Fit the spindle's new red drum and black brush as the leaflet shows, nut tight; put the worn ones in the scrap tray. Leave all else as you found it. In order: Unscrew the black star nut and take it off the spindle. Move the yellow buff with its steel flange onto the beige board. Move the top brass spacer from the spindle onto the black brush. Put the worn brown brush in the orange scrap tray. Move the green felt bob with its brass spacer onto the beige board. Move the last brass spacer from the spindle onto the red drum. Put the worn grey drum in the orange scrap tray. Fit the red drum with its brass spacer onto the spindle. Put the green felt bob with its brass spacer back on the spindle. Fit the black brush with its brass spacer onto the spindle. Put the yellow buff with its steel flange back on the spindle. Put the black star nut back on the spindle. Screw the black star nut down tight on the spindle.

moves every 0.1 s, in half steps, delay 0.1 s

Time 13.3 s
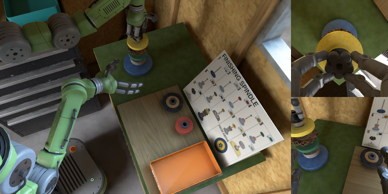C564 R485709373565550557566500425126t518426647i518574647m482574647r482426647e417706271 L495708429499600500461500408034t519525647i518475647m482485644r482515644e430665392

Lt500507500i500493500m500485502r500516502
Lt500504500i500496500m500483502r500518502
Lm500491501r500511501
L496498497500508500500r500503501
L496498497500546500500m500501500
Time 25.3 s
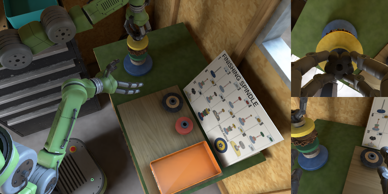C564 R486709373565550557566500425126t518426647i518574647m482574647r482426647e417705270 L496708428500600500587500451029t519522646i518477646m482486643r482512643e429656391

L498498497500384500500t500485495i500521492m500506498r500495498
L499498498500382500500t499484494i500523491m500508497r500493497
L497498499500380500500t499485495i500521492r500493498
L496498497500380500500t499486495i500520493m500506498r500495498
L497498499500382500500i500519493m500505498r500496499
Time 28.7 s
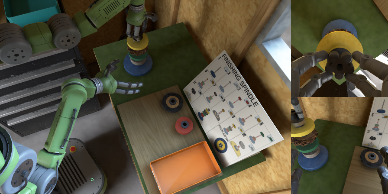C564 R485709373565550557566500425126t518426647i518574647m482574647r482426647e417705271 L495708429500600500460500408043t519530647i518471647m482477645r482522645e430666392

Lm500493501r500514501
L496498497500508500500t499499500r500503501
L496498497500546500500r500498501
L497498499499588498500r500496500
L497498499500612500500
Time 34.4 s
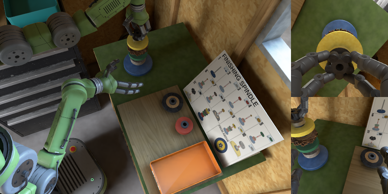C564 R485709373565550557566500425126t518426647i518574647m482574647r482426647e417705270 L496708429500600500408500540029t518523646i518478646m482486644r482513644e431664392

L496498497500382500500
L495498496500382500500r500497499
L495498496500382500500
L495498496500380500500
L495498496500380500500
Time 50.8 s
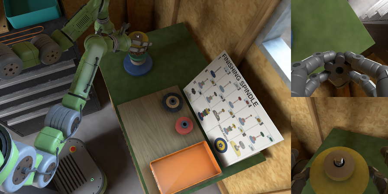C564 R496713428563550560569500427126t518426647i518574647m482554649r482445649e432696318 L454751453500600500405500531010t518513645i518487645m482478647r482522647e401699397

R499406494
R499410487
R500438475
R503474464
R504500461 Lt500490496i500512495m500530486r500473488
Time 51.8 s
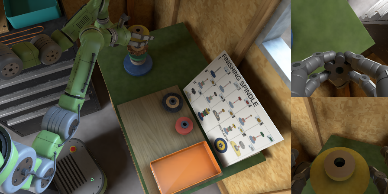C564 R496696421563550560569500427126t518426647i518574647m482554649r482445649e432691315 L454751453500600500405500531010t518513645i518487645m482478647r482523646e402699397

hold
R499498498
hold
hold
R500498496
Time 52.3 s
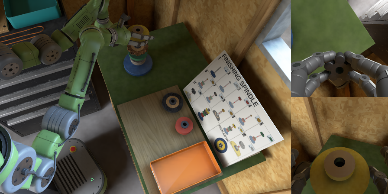C564 R496697421563550559569500427126t518426647i518574647m482554649r482445649e433691315 L454751453500600500405500531010t518513645i518487645m482478647r482523646e401699397

hold
R499500494
R500508479500502500500
R502522462500504500500
R505542435500508500500
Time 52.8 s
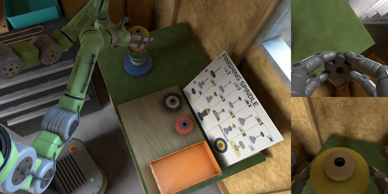C564 R497699418564550559568500427126t518426647i518574647m482554649r482445649e432693312 L454751453500600500405500531010t518513645i518487645m482478647r482523646e402699397

R507558414500510500500
R508572399500512500500
R509580397500512500500
R508586399500514500500
R509590401500514500500
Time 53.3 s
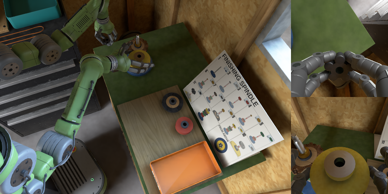C564 R498718394569550552560500420126t518426647i518574647m482554649r482445649e426704292 L454751453500600500405500531010t518513645i518487645m482478647r482523646e402699397

R507592407500514500500
R507596407499514498500
R506594412499514498500
R505592419500514500500
R504588441500510500500
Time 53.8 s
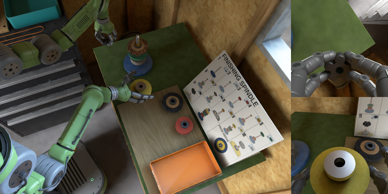C564 R500742372574550544551500414126t518426647i518574647m482554649r482445649e419712275 L454751453500600500405500531010t518513645i518487645m482478647r482523646e402698397

R501580465
R500564484
R500546496
R497530499
R497520499
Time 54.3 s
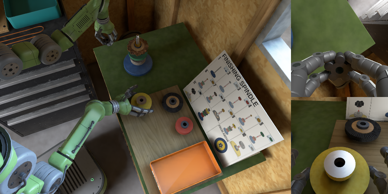C564 R501757367576550542549500413126t518426647i518574647m482554649r482445649e418716273 L454751453500600500405500531010t518513645i518487645m482478647r482523646e402698397

R498510497
hold
hold
hold
Rt500508500i500499499m500508500r500492500
Rm500509499r500491499
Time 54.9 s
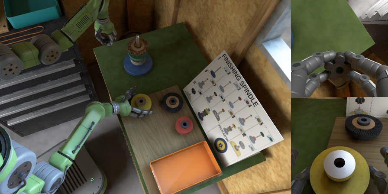C564 R501759367576550542549500413126t518426647i518574647m482554649r482445649e418716273 L454751453500600500405500531010t518513645i518487645m482478647r482523646e402698397

Ri500498500m500510499r500490499
Ri500495500m500509498r500491498
Rm500504499r500496499
Ri500495500m500501499r500499499
Lt500491497i500512496
hold
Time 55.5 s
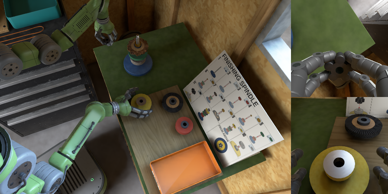C564 R501759367575550542549500413117t518434647i518567646m482566647r482434647e418716273 L454751453500600500405500531010t518513645i518487645m482478647r482523646e402698397

Rm500500499
hold
hold
R498478501t500505500i500494500m500496500r500504500
R497452504t500511500i500488500m500490500r500510500
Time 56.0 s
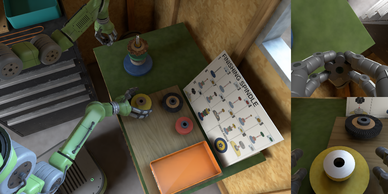C564 R501757367575550542549500413114t518435647i518565646m482565647r482435647e418716273 L454751453500600500405500531010t519513646i518487646m482478647r482523646e402698397

R492424518t500511500i500488500m500488500r500511500
R486408537500496500500t500508500i500488500m500488500r500510499
R478402567500490500500t500505500i500488500m500488500r500511500
R472408589500486500500t500504500i500488500m500488500r500511500
R467410601500486500500t500505500i500488500m500488500r500512500
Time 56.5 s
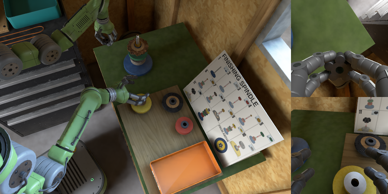C564 R497736380573550547554500416082t518448647i518546646m482546647r482452647e421711280 L454751453500600500405500531010t519513646i518487646m482478647r482523646e402698397

R468412603500484500500t500507500i500488500m500488500r500512500
R467412601501484502500t500509500i500495500m500490500r500512500
R467412601501484502500t500509500i500495500m500495500r500505500
R467414596500484500500t500509500i500496500m500496500r500505500
R471420587500486500500i500499500m500499500r500501500
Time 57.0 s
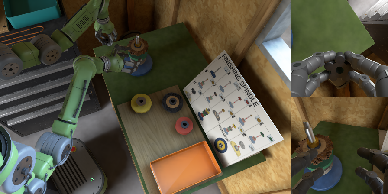C564 R489714407566550556564500424059t518460647i518535647m482534647r482465647e426702301 L454751453500600500405500531010t519513646i518487646m482478647r482523646e402699397

R477440565501490502500t500508499i500487498m500485497r500515497
R484458545503492501500t500502500i500498500m500499500r500502500
R493480520t500504500i500496500m500496500r500505500
R497490504t500501500i500505501m500506501r500495501
R500498496
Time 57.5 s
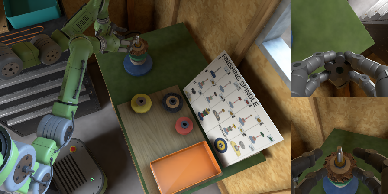C564 R485705419563550559569500427047t518467646i518530646m482529646r482471646e427697310 L454751453500600500405500531010t519513646i518487646m482478647r482523646e402699397

Ri500503500
Rr500498500
hold
R503506501
R511516508
R520530516
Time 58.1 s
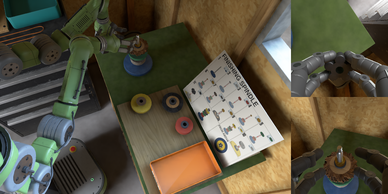C564 R486706419563550560569500427049t518467646i518532646m482532646r482468646e427697310 L454751453500600500405500531010t519513646i518487646m482478647r482523646e402699397

R530542525
R532552528
R532550528500498500500
R527540524
R519528517
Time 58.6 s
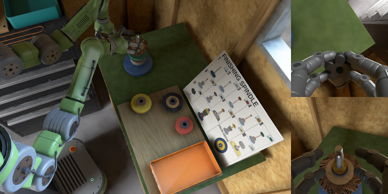C564 R494717426563550559569500427049t518467646i518533646m482532646r482468646e431698315 L454751453500600500405500531010t519513646i518487646m482478647r482523646e402699397

R511518508
hold
R501500497
hold
hold
Rm500489500r500511500
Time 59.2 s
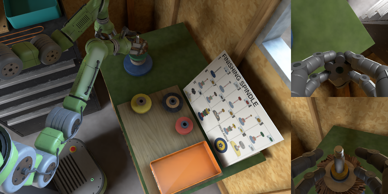C564 R496721428563550560569500428049t518467646i518533646m482532646r482468646e432698317 L454751453500600500405500531010t519513646i518487646m482478647r482523646e402699397

hold
Rm500489500r500511500
Rm500493500r500507500
hold
Rm500495500r500505500
Rm500493499r500507499
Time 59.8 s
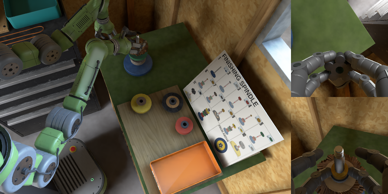C564 R496721428563550560569500428049t518467646i518533646m482520648r482480648e432698317 L454751453500600500405500531010t519513646i518487646m482478647r482523646e402699397

Rm500491499r500509499
Rm500489497r500511497
Rm500488496r500513496
Rm500486495r500514495
hold
R501496497
R501480497
R499460498
R498434497e502470508 Le501500502
R500418496
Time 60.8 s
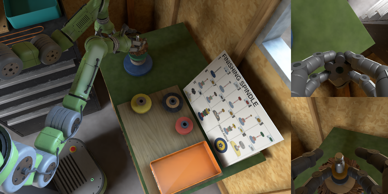C564 R496714428563550560569500428049t518467646i518533646m482519647r482481648e433695318 L454751453500600500405500531010t519513646i518487646m482478647r482523646e402699397

R500412496
R502420495
R510444485
R518470474
R521498468
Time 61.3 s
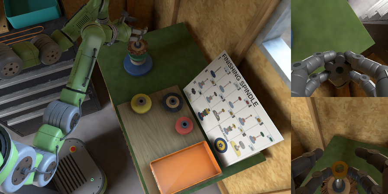C564 R498698426563550560569500428050t518467646i518533646m482519647r482481648e434689318 L454751453500600500405500531010t519513646i518487646m482478647r482523646e402699397

R519508469
R513510479
hold
R498498497
hold
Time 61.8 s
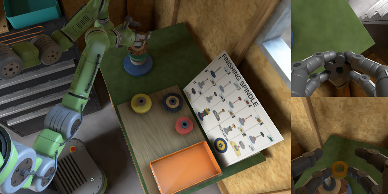C564 R500699422562550560569500428050t518467646i518533646m482519647r482481648e434691315 L454751453500600500405500531010t519513646i518487646m482478647r482523646e402699397

R500500496500502500500
R509512483500504500500
R522526465500508500500
R540544441500514500500
R555560421500518500500
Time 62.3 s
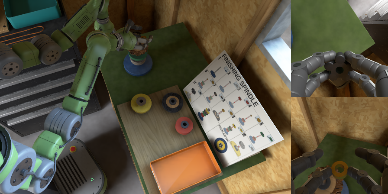C564 R503703418565550557566500425050t518467646i518533646m482519647r482481648e434693314 L454751453500600500405500531010t519513646i518487646m482478647r482523646e402699397

R561572411500520500500
R565576407500522500500
R568576407501522497500
R568578407499522498500
R565578407500524500500
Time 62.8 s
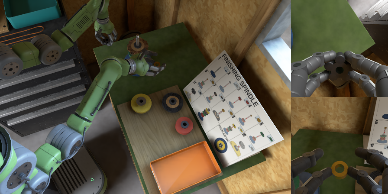C564 R520722395574550545552500415050t518467646i518533646m482519647r482481648e434702302 L454751453500600500405500531010t519513646i518487646m482478647r482523646e402699397

R563576408500524500500
R562574410500522500500
R559566417499520498500
R544552434499516498500
R529536457500510500500
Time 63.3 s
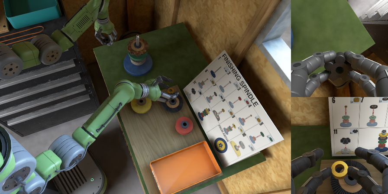C564 R536742371581550529534500406050t518467646i518533646m482519647r482481648e435710293 L454751453500600500405500531010t519513646i518487646m482478647r482523646e402699397

R512516477500506500500
hold
hold
hold
hold
